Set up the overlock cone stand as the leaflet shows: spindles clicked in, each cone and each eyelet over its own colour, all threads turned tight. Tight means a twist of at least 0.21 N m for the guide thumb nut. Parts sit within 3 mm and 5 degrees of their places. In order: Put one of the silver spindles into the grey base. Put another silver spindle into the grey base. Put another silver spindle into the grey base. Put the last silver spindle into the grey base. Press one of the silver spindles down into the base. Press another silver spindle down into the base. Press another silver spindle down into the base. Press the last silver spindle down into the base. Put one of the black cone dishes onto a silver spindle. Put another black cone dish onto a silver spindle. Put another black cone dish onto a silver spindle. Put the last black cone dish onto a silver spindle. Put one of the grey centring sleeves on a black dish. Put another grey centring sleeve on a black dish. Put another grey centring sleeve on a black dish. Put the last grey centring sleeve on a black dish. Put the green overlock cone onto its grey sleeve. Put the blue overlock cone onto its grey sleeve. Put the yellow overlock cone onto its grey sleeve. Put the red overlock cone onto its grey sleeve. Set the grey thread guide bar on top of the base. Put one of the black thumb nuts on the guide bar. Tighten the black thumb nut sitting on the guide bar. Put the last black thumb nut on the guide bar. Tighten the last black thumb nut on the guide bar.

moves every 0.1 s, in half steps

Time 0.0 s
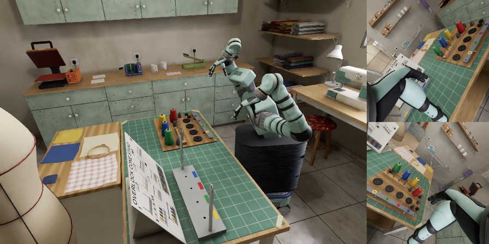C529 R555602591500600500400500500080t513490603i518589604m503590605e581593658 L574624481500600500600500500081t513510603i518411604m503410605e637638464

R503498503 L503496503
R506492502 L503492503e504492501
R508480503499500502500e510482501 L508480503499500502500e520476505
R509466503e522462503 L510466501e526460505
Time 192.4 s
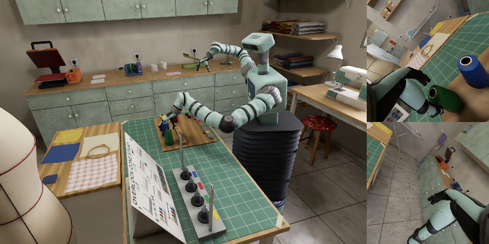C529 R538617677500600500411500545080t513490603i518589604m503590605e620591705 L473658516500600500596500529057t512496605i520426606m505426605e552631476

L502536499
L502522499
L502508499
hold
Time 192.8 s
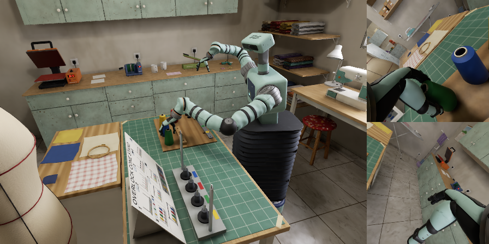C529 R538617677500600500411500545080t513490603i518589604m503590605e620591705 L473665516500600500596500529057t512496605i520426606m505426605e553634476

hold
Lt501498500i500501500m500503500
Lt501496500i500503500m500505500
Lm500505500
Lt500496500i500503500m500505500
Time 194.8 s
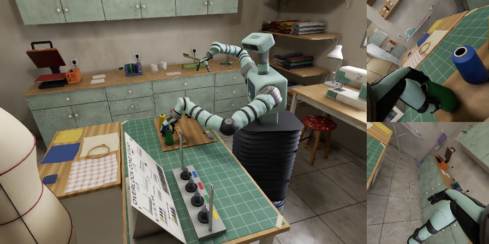C529 R538617677500600500411500545080t513490603i518589604m503590605e620591705 L473665516500600500596500529038t513488605i520437605m506437605e553634476

L506480493
L515464484
L532458464
L548458444
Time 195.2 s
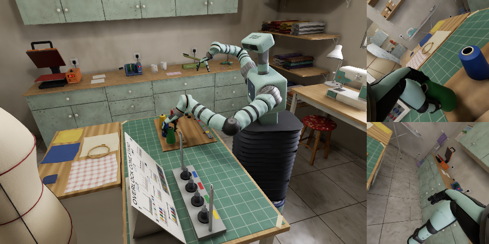C529 R537617677500600500411500545080t513490603i518589604m503590605e620591705 L477659511499600500596501529038t513488605i520437605m506437605e555631471

L559464428
L564468421
L566472420
L566476420
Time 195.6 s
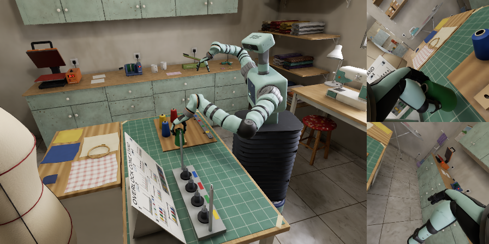C529 R538617677500600500411500545080t513490603i518589604m503590605e620591705 L492653494499600500596501529038t513488605i520437605m506437605e569626456

L564478419
L563480417
L559478413
L554478410
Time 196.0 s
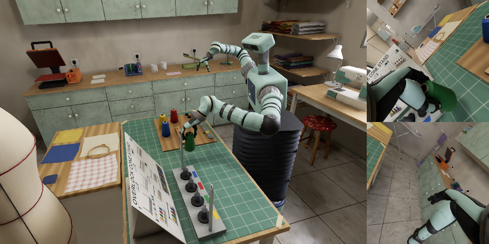C529 R538617677500600500411500545080t513490603i518589604m503590605e620591705 L503649479499600500596501529038t513488605i520437605m506437605e588615444

L549478408e586424478
L542478404
L531478403501500498500
L522476406e536354548
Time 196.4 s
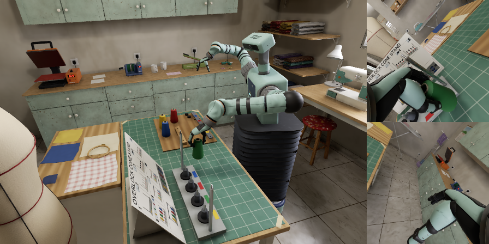C529 R538617676500600501411500545080t513490603i518589604m503590605e620591705 L513645457500600500596500528038t513488605i520437605m506437605e606589444

L512472405
L503472399499498502500
L496478394
L489480397498500499500
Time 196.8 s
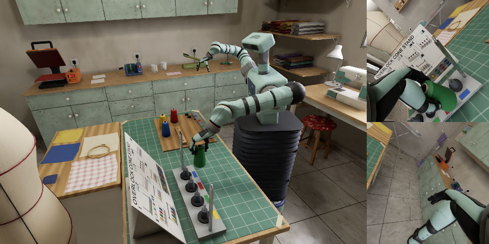C529 R538617677500600500411500545080t513490603i518589604m503590605e620591705 L513640433500600501596500529038t513488605i520437605m506437605e608582447

L485482397
L484486399
L485492406
L486502414
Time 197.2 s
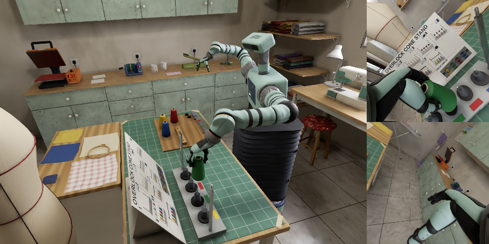C529 R538617676500600500411500545080t513490603i518589604m503590605e620591705 L510637413500600501596500529038t513488605i520437605m506437605e602599442

L491514441
L495520469
L500512487
hold
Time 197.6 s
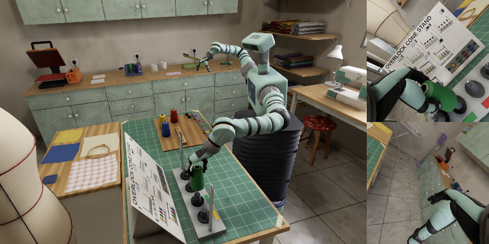C529 R538617676500600501411500545080t513490603i518589604m503590605e620591705 L509641404500600500596500529038t513488605i520437605m506437605e596607442

hold
hold
L501496502
hold
hold
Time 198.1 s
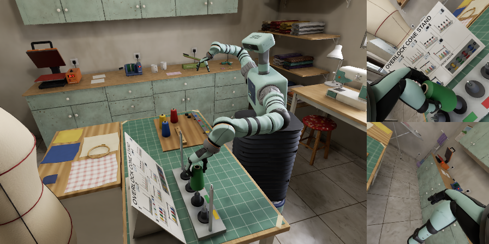C529 R538617676500600501411500545080t513490603i518589604m503590605e620591705 L509641404500600500596500529038t513488605i520437605m506437605e596607442

hold
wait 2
L503494505
hold
L503494503
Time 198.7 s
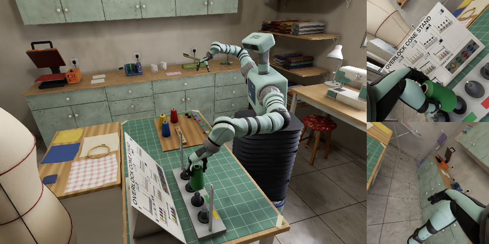C529 R538617676500600501411500545080t513490603i518589604m503590605e620591705 L509641404500600500596500529038t513488605i520437605m506437605e596607442

hold
hold
L503504497
L502512492
L502516494
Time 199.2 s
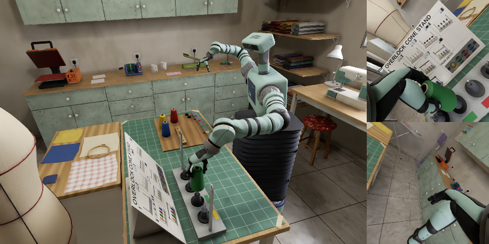C529 R538617676500600501411500545080t513490603i518589604m503590605e620591705 L509643403500600500596500529038t513488605i520437605m506437605e596608442

L502520499
L504532501
L503542503
L502548501
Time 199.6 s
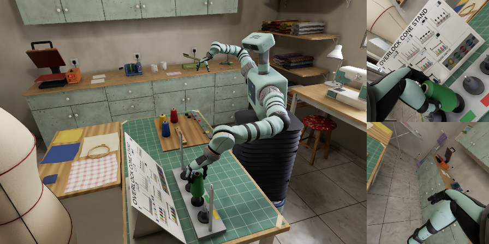C529 R538617676500600501411500545080t513490603i518589604m503590605e620591705 L509650403500600500596500529038t513488605i520437605m506437605e596611441

L502548501
L501536502
L504520501t501489499i499505500m500506499
L504506501t500496500i500502500m500502500
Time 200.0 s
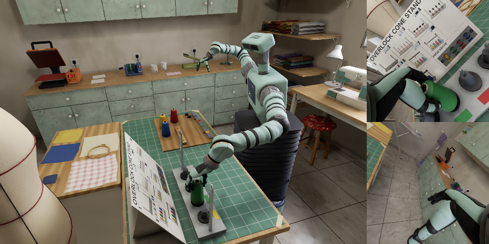C529 R538617676500600501411500545080t513490603i518589604m503590605e620591705 L509659403500600500596500529039t513488605i520437606m506437605e597615441

Lt500501500i500499500m500499500
Lt500501500m500499500
Lt500502500i500498500m500498500
Lt500502500i500497500m500498500
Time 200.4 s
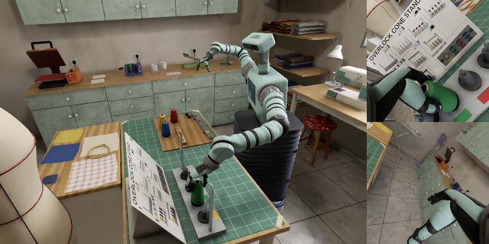C529 R538617676500600501411500545080t513490603i518589604m503590605e620591705 L509659403500600500596500529043t513491605i520435606m506435606e597615441

Lt500505500i500494500m500493500
Li500493500m500492500
Lt500502500
hold
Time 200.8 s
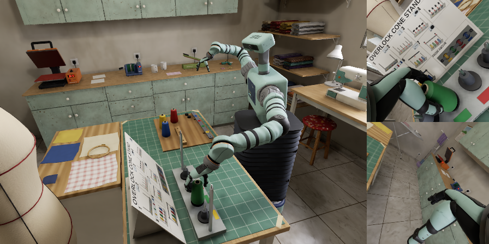C529 R538617676500600501411500545080t513490603i518589604m503590605e620591705 L509659403500600500596500529054t513494605i520428606m506428606e597615441

hold
hold
L501474502
L500450506t500502500i500498500m500498500
L499424516
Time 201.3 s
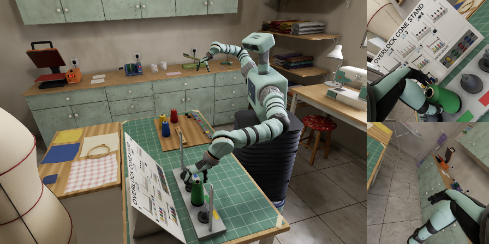C529 R538617676500600501411500545080t513490603i518589604m503590605e620591705 L508653404500600500596500529056t513495605i520426606m506426606e597613441

L497408532
L488412555
L482424574
L478444587
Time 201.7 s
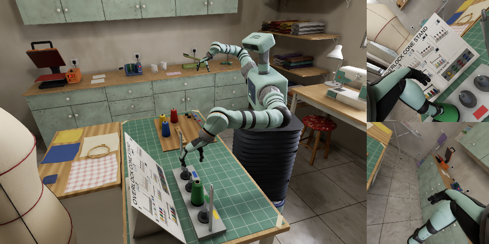C529 R538617676500600501411500545080t513490603i518589604m503590605e620591705 L505635417500600499596500529058t513496605i520426606m506425606e597605442

L476462595
L474476601
L475486603
L475492605
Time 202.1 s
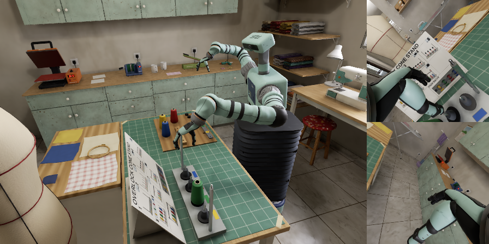C529 R538617676500600501411500545080t513490603i518589604m503590605e620591705 L499631436500600499596500529058t513496605i520426606m506425606e593604443

L473498605
L473500605
L473502605
L473504603
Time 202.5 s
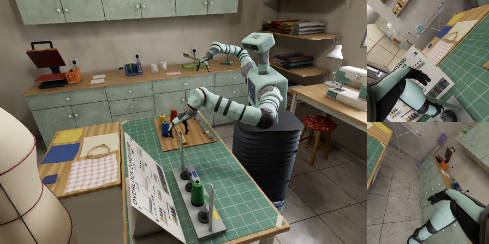C529 R538617677500600501411500545080t513490603i518589604m503590605e620591705 L491632462500600499596500529058t513496605i520426606m506425606e583608446

L473506603
L475508605
L475510603
L474512601
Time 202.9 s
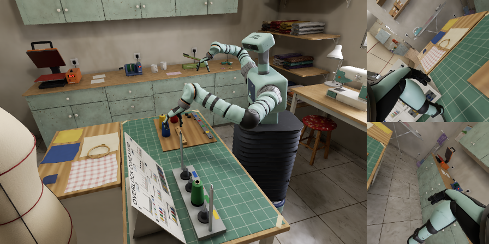C529 R538617677500600501411500545080t513490603i518589604m503590605e620591705 L484635485500600499596500529058t513496605i520426606m506425606e569612454

L474514601
L474516601
L475516603
L476518601
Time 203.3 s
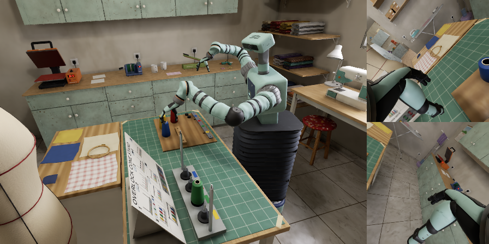C529 R538617677500600501411500545080t513490603i518589604m503590605e620591705 L477639507500600499596500529058t513496605i520426606m506425606e556615466

L474520599
L474524599
L475526597
L476530595
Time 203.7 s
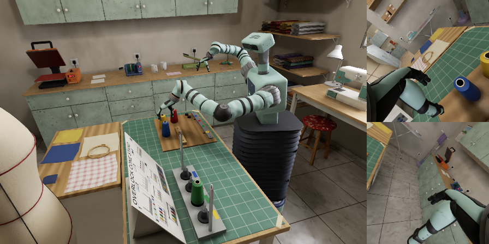C529 R538617677500600501411500545080t513490603i518589604m503590605e620591705 L470645529501600499596500529058t513496605i520426606m506425606e546618483

L478534587
L485536562
L492530533
L498516512
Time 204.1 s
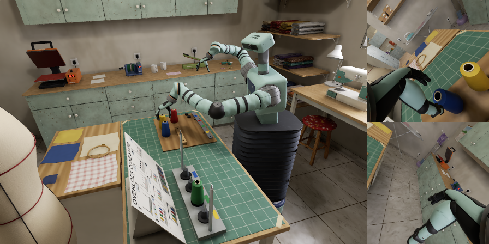C529 R538617677500600500411500545080t513490603i518589604m503590605e620591705 L466652542500600499596500529058t513496605i520426606m506425606e541621496

hold
L503498497
hold
hold
hold
